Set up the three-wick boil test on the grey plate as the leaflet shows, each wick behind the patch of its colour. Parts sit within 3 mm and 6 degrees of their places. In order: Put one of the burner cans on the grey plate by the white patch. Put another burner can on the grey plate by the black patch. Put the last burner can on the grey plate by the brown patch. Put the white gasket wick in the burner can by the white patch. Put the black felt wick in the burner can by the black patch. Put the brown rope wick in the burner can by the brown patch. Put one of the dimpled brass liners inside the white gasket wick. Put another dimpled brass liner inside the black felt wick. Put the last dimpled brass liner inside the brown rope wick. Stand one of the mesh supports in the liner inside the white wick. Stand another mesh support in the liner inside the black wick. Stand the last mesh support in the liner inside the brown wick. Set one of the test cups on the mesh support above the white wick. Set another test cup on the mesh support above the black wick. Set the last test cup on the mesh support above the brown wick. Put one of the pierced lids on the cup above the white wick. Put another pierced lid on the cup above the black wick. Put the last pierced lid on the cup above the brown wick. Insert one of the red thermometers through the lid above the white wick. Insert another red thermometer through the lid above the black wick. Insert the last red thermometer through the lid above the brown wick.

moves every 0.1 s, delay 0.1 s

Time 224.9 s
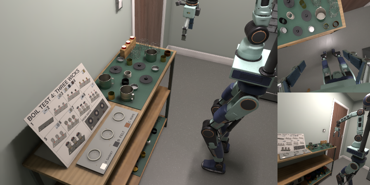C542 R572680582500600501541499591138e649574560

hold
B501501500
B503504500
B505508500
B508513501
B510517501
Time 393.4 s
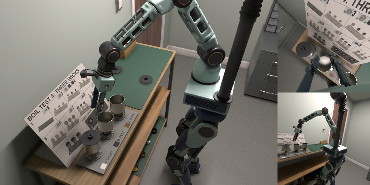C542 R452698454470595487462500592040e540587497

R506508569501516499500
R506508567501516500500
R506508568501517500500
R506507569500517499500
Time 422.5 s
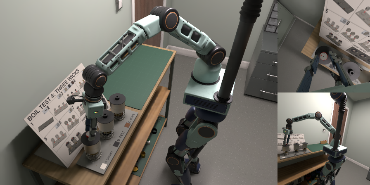C542 R448701417482598492461500592043e524606478

R502477514
R505477529500500500504
R507484547
R509493560500501500504
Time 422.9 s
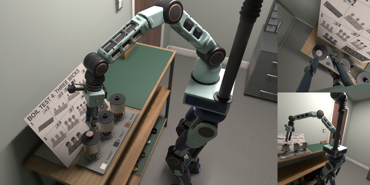C542 R450692430481598492461500592047e529597486

R510500566
R511502568500501499500
R511504569500502499500
R510504568
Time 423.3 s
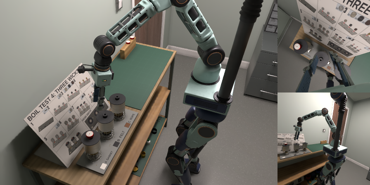C542 R454693459481598492463501593049e539588501

R510504569501502499500
R511504569
R511504568501502500500
R511504569501502500500
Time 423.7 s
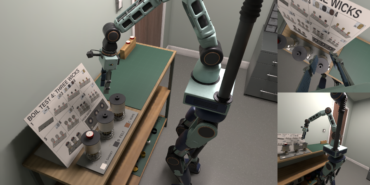C542 R459695489481598493465500594049e547583511

R510503568500502500500
R510504569500502499500
R510504568501502499500
R511504569501502500500
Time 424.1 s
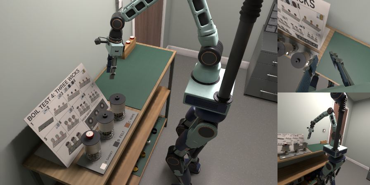C542 R464697519481598493468500595049e551582520

R511504567500502500500
R510504568500502500500
R510504569501502500500
R511504569501502500500
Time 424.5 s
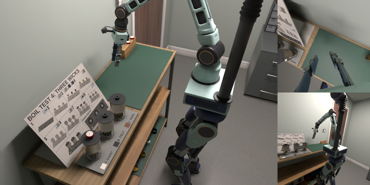C542 R469698548481598494470501596049e553583530

R510504569501502500500
R510504568500502500500
R510504569501503500500e500514533
R511504570e500516534
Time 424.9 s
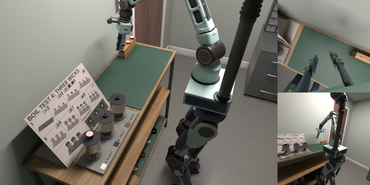C542 R473700579481598494474500596049e552589544

R511504568501502501500e499519532
R510504568500502501500
R511504569500502500500
R510505568501502500500
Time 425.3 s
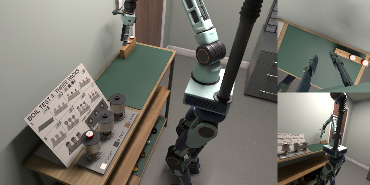C542 R478702608481598494476501597049e551599559

R510508567
R510511563501501501500
R508518550
R505523535
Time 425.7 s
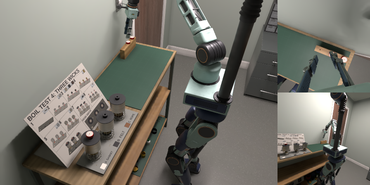C542 R482707635481598495477501597049e549615573

R502522519
R500517506
R500509500
R500503499
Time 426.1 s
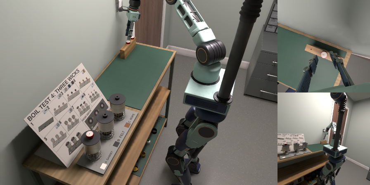C542 R483714640481598495477500597049e549621577

hold
hold
R499509500
R500518500
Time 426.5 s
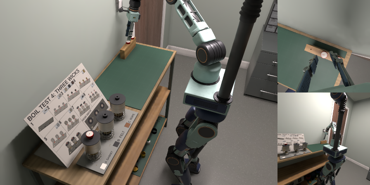C542 R483717639480598496478500597049e548621577

R500521500
R500517500
R500510499
R500504499500500500475
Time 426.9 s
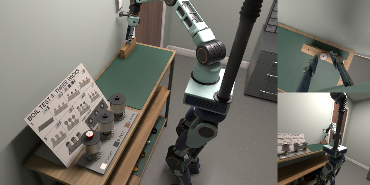C542 R483723639481598495477500597049e548624578

hold
hold
hold
hold
hold
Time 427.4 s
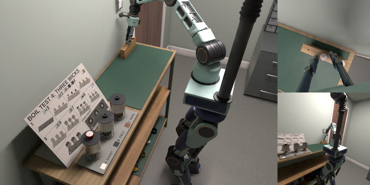C542 R483723639480598495477500597036e548624578

hold
hold
R500499500500500500493
R500492500500500500504
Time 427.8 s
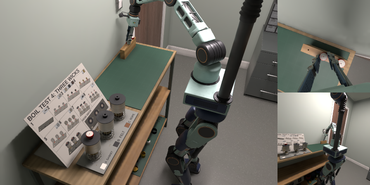C542 R483723639481598495477500597030e548624578

R500482500
R500467500
R500456499
R500454494
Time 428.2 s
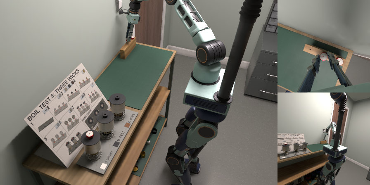C542 R483710639480598496478500597030e549619576

R498460486
R496469468
R494477451
R493483439
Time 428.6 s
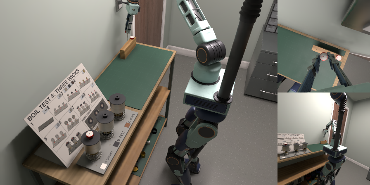C542 R482697630480598496478500597030e552605566

R493488435
R493491434499500499500
R493492435
R493492435
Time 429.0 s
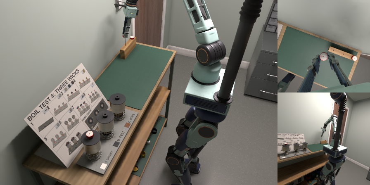C542 R478691598480598496478499598030e555590549

R493492436
R492492435
R493492435
R493491434
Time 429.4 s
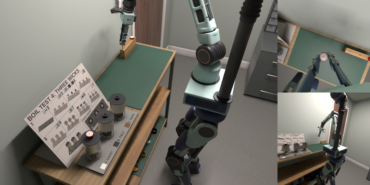C542 R475688573480598496478499598030e559582534

R493491435
R493492435
R493493436499500499500
R493492435
